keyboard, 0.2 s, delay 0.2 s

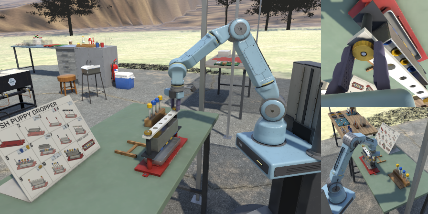R 75 410 1153, 0 100 0, 63 0 -78, 29. Camera 596, -1 33 94, 100 2 0

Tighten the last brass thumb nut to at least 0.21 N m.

> a6 e24 x9
